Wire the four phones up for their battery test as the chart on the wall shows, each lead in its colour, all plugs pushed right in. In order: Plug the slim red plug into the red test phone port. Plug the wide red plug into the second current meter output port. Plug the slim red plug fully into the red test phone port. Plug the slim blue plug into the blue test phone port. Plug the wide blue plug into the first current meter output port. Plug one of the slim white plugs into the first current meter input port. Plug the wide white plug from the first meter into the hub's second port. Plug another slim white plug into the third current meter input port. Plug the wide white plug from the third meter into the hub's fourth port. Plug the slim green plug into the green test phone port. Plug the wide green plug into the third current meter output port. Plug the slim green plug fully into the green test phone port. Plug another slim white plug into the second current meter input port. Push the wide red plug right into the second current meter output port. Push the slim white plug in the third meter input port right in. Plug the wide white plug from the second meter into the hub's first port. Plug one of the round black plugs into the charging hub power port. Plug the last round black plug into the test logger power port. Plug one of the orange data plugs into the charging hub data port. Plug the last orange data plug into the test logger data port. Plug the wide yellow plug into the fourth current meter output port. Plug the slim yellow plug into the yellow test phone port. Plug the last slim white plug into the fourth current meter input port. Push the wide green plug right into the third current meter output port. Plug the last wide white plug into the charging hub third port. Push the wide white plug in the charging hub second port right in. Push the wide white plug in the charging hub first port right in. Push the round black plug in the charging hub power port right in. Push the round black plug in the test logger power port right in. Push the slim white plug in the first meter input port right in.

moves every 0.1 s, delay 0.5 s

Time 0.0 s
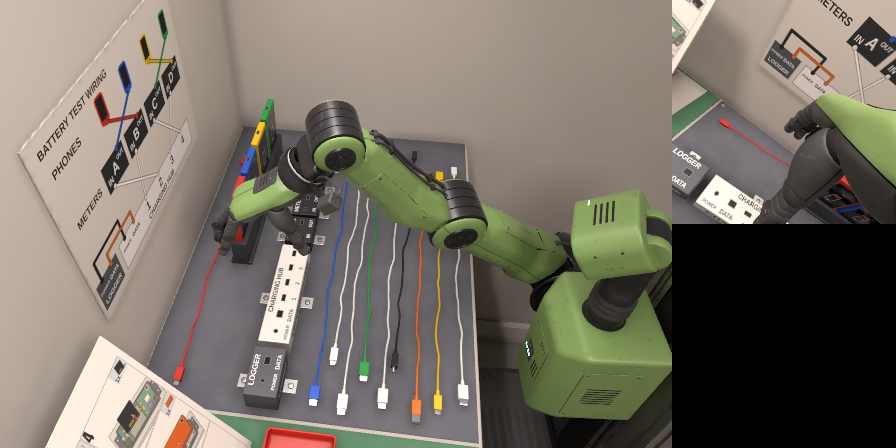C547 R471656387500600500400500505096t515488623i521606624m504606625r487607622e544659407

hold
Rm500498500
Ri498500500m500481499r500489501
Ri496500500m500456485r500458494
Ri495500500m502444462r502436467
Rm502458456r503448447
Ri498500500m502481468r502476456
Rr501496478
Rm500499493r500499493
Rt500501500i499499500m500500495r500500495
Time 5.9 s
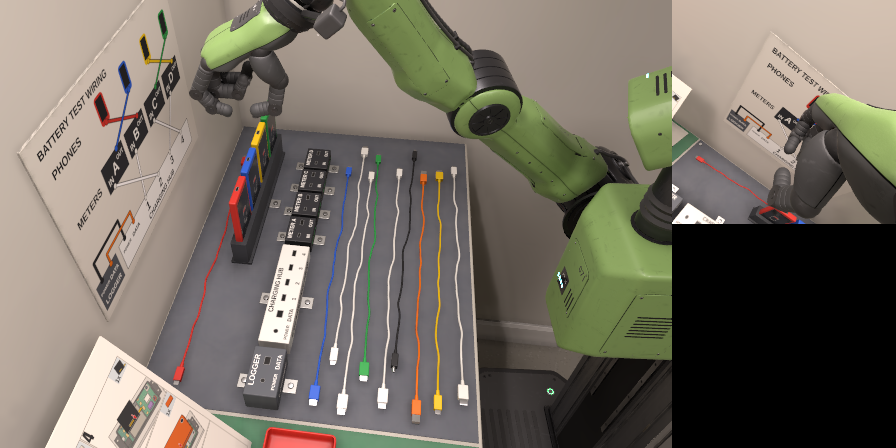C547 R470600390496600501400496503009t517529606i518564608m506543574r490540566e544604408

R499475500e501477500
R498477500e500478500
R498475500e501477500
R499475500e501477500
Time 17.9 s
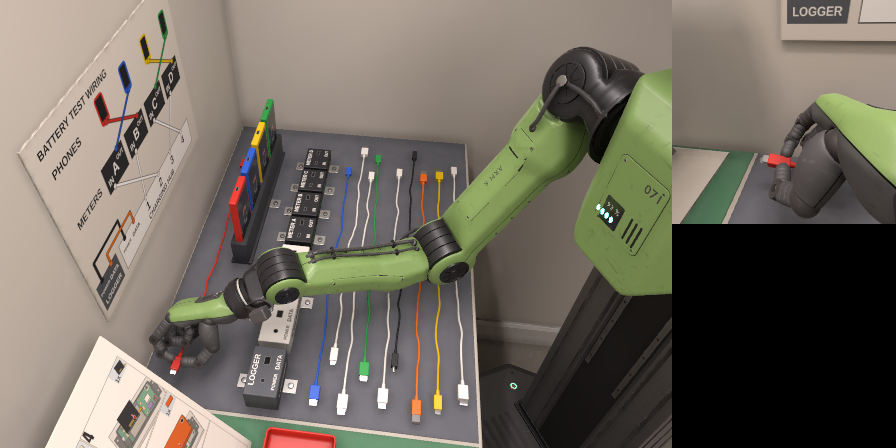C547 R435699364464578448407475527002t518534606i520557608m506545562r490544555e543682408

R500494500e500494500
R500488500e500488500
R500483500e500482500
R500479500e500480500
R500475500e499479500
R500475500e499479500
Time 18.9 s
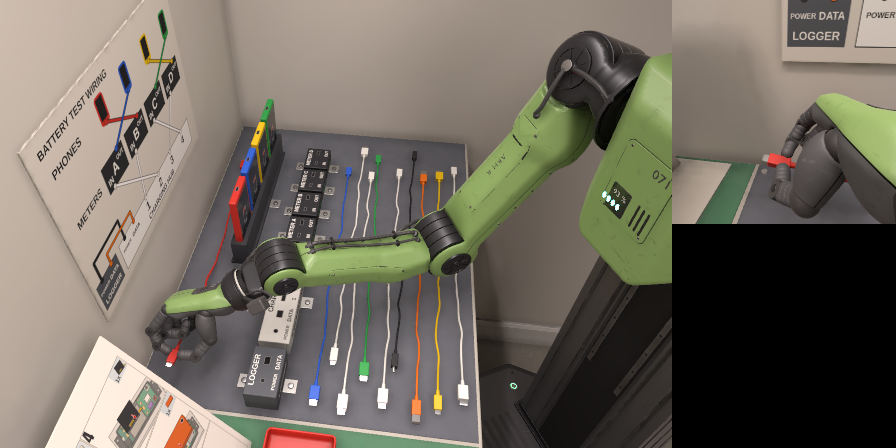C547 R435692363464578448407475527002t518534606i519557608m506545562r490544555e543675407

R500480500e501479500
R501480500e501479500
R501479500e501479500
R500478500e500479500
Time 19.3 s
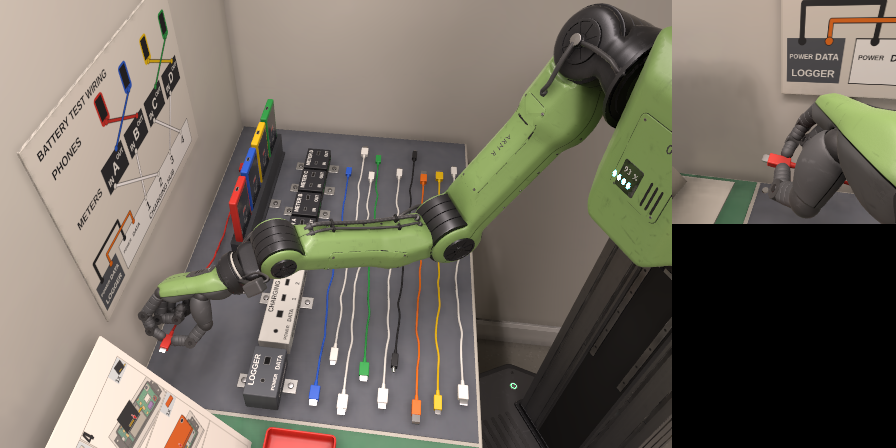C547 R435682363464578448407475527002t519534606i519557608m506545562r490544555e543666407

R500479500e500479500
R500480500e500479500
R500479500e500479500
R500479500e500479500
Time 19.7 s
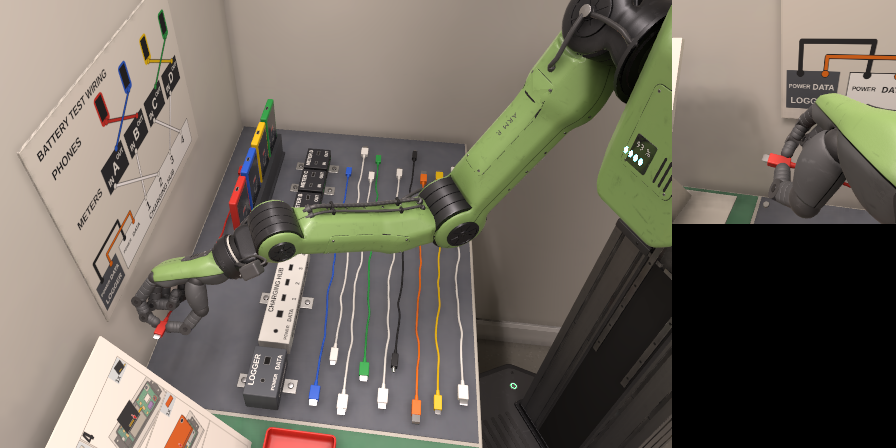C547 R435673363464578448407475527002t519534606i519557608m506545562r490544555e543657407

R500479499e500479500
R500479500e500479500
R500480500e500479500
R500484500e501480500
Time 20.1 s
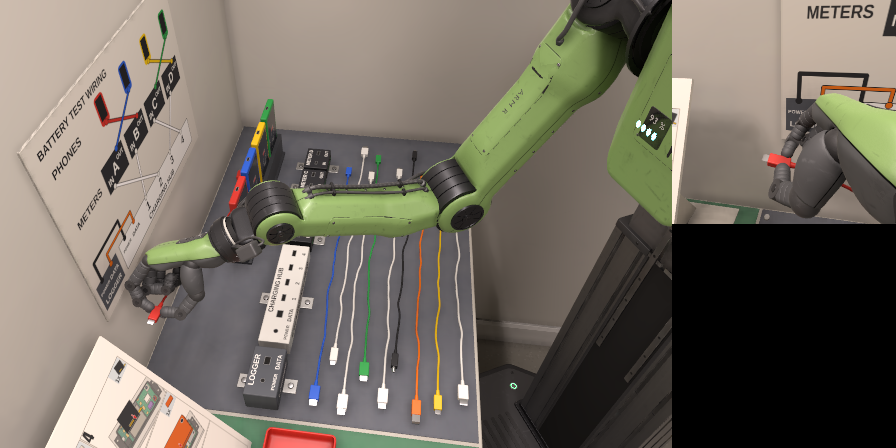C547 R435664363464578448407475527002t519534606i519557608m506545562r490544555e543648407

R500490500e501485500
hold
hold
hold
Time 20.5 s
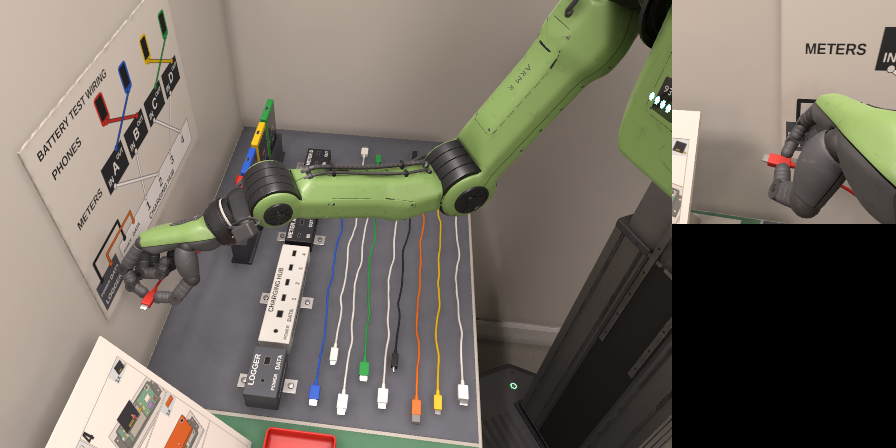C547 R435655363464578448407475527002t519534606i519557608m506545562r490544555e543639407

hold
hold
R500491498500500502500
R500482497499499504500
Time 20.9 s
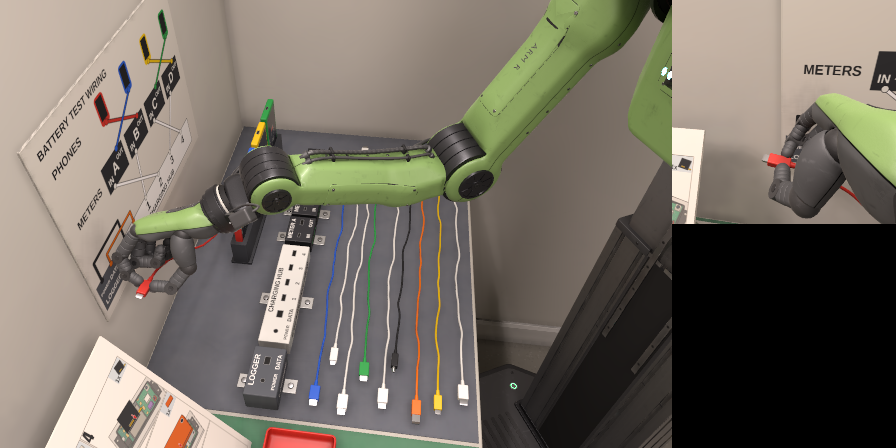C547 R435650363464578448407475527002t519534606i519557608m506545562r490544555e543633407

R499472495499499507500
R498466493498498508500
R497462491498498508500
R497462490499498508500
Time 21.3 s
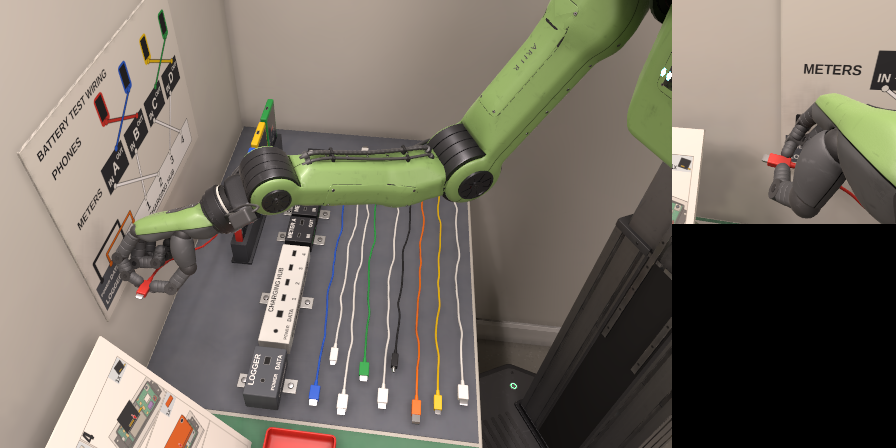C547 R435650363464578448407475527002t519534606i519557608m506545562r490544555e543633407

R496463489499498508500
R497463488499498508500
R498463489500498508500
R498462489500498507500
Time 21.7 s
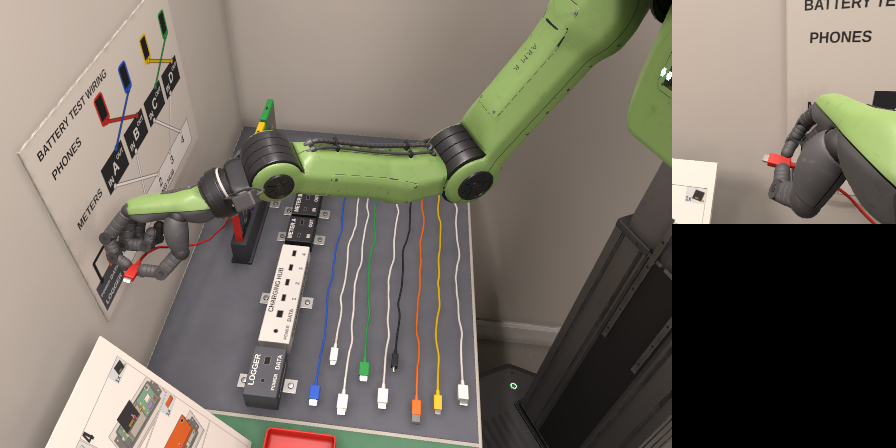C547 R434637361457573446410466525002t519534606i519557608m506545562r490544555e543633407

R500462489500498507500
R501462490500498508500
R503463492500498508500
R504462493500498508500
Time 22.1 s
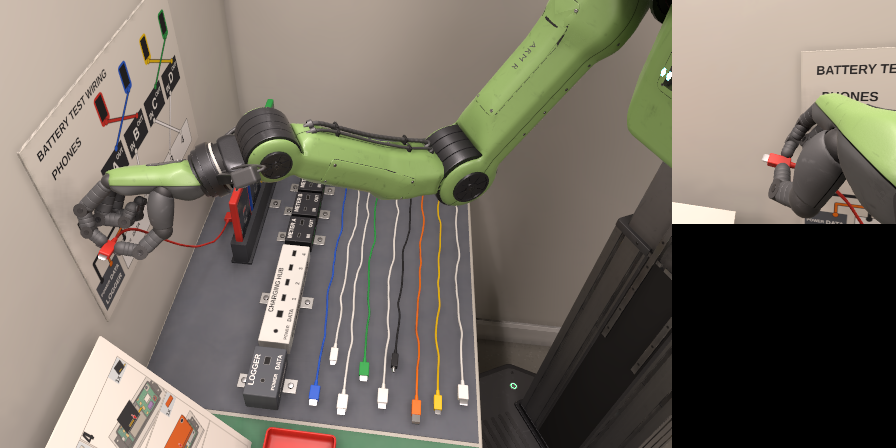C547 R432621356451567444413456523002t519534606i519557608m506545562r490544555e540631403

R507462494500498508500
R509462496501499508500
R511463500501499508500
R514464502501499509500
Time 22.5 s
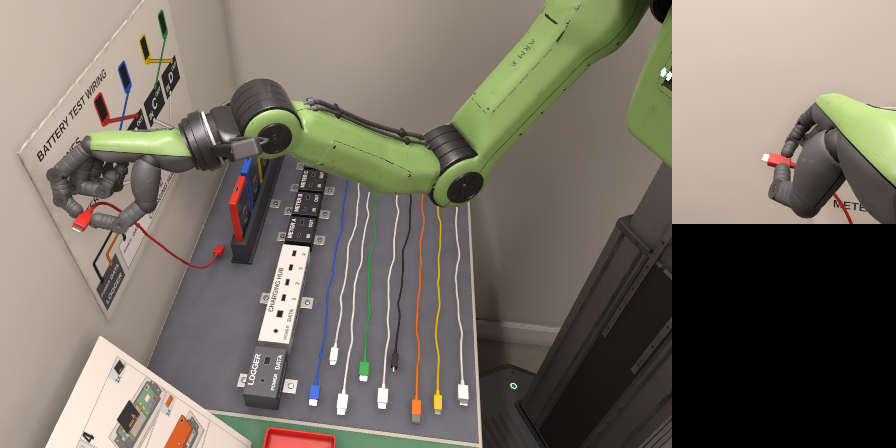C547 R432605352446561442418446520002t519534606i519557608m506545562r490544555e537628399

R517466506501500509500
R519470509501500508500
R517480509502500506500
R513490507502500504500
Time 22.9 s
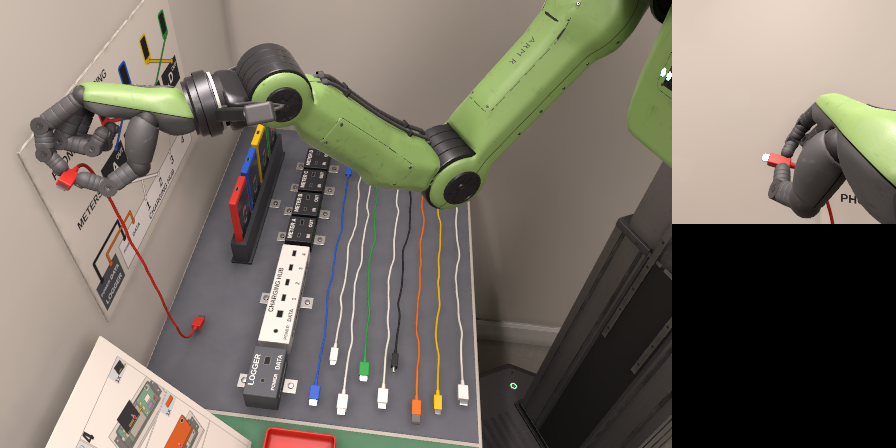C547 R435588350440555442425437518002t519534606i519557608m506545562r490544555e535625396

R507497504
hold
R500500500500500500500
hold
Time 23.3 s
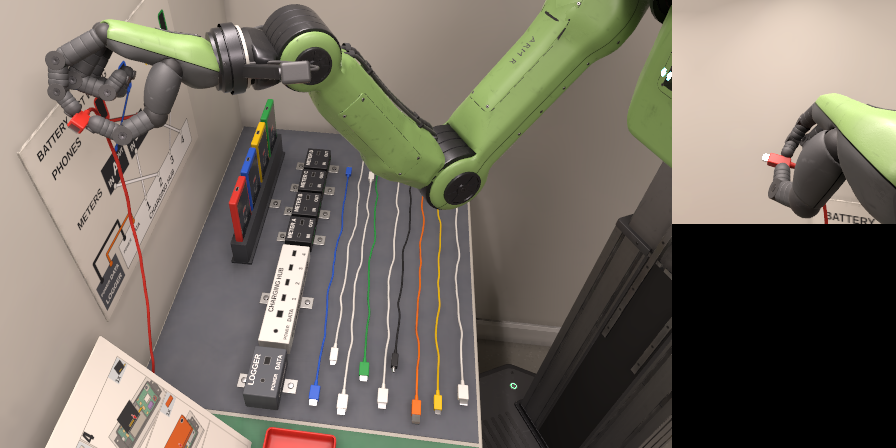C547 R442574354434548443433428517002t519534606i519557608m506545562r490544555e535625396

hold
hold
hold
hold
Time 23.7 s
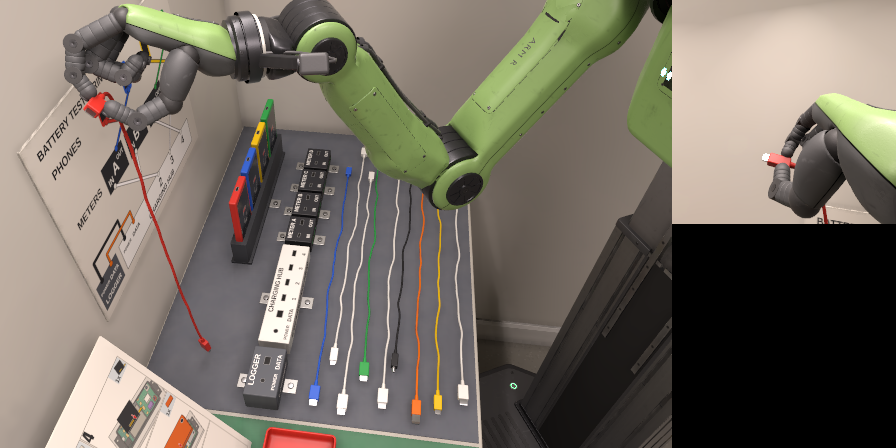C547 R444573355432547444435426516002t519534606i519557608m506545562r490544555e536626396

hold
hold
hold
hold
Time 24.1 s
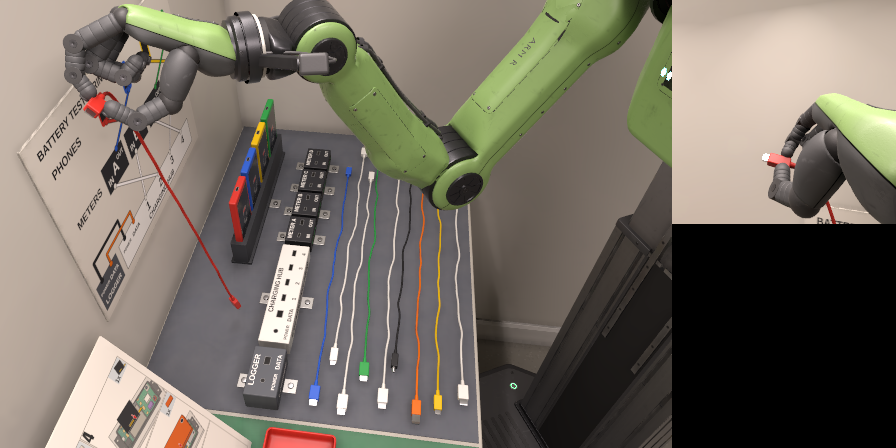C547 R444573355432547444435426516002t519534606i519557608m506545562r490544555e536626396

hold
hold
R500507501501500498500
R500515504502501496500
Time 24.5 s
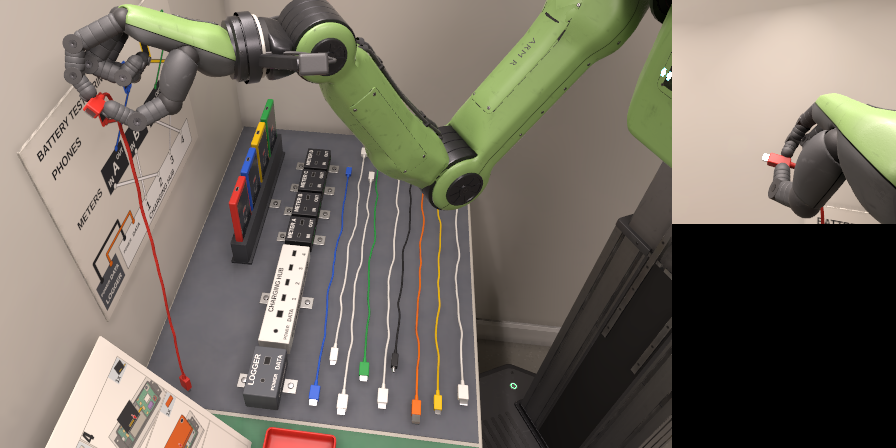C547 R444573355432547444435426516002t519534606i519557608m506545562r490544555e536626396

R502521513502502496500
R503523523503503496500
R504521530503504496500
R505517533503505497500
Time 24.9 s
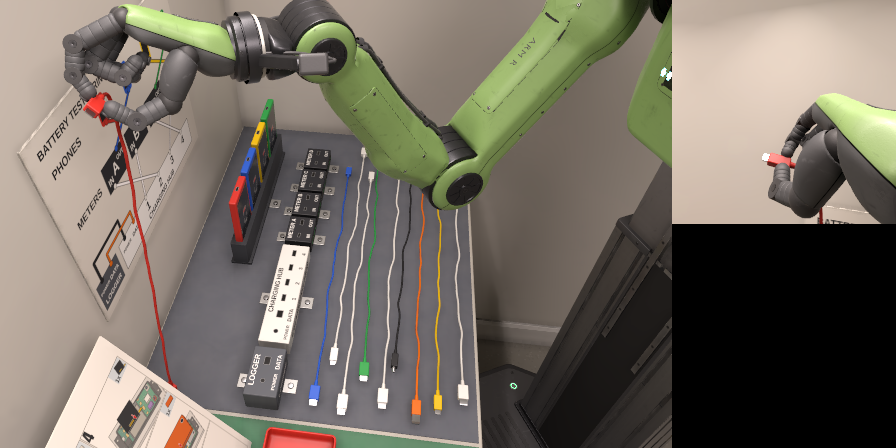C547 R444573355433548444434426516002t519534606i519557608m506545562r490544555e536626396

R505516533503505498500
R505515533503505498500
R506514533502505497500
R506514534502505497500
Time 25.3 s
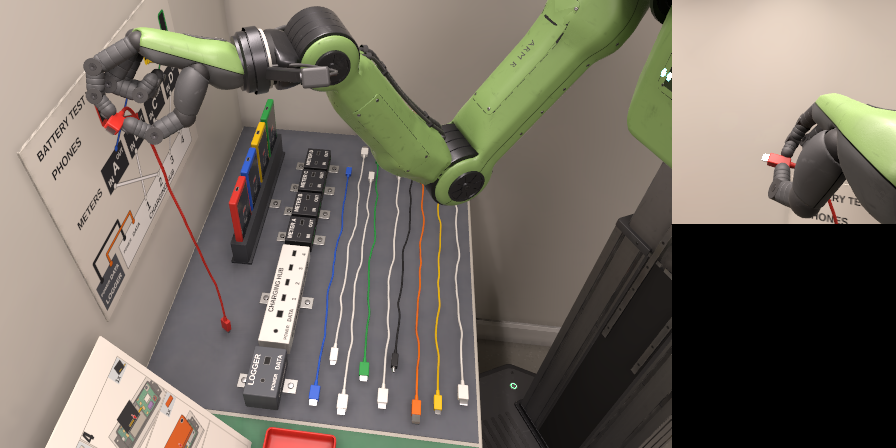C547 R445582362434554448431430516002t519534606i519557608m506545562r490544555e538629402

R506515534503505496500
R506515533503505495500
R506516532502506494500
R506517531501506494500
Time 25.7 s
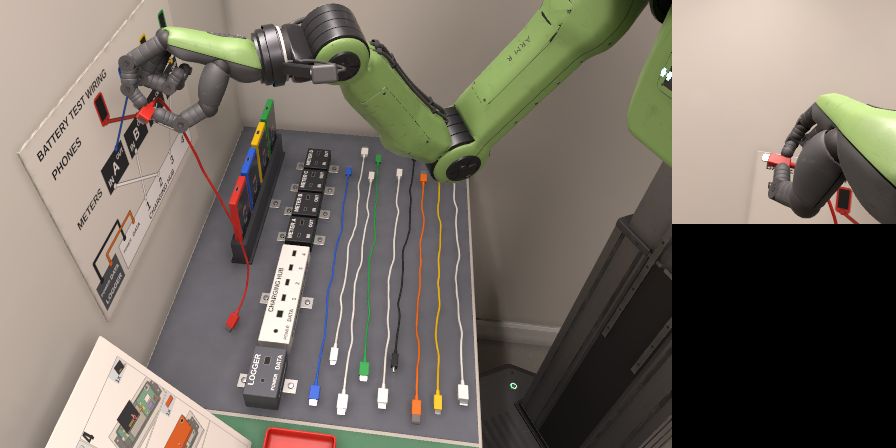C547 R447589376432558455429432518002t519534606i519557608m506545562r490544555e541632417

R507519530501506494500
R507520529501506493500
R507522528501506492500
R507524527501506492500
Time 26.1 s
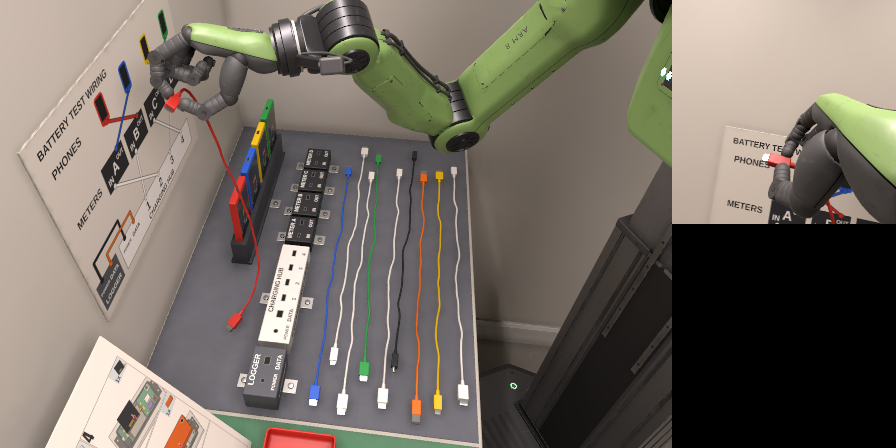C547 R450596391433564462427435521002t519534606i519557608m506545562r490544555e544632434

R508525525500506492500
R508526524499506492500
R507528522499506492500
R507530521499505492500
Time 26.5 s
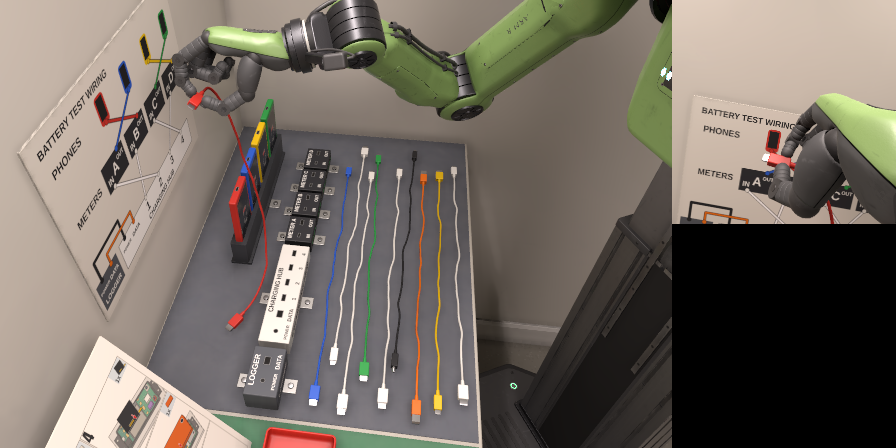C547 R453605404436570469423443527002t519534606i519557608m506545562r490544555e549629450

R507531519499505493500
R507530516498504493500
R506525511498503495500
R504517507499502497500
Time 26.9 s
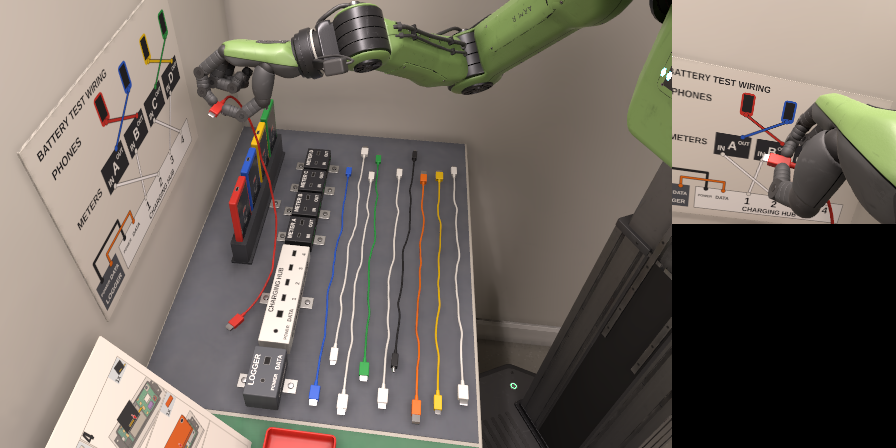C547 R457616415442577474420451535002t519534606i519557608m506545562r490544555e554625462

R502508503
R501503500500500499500
hold
Rt500507497i501491494
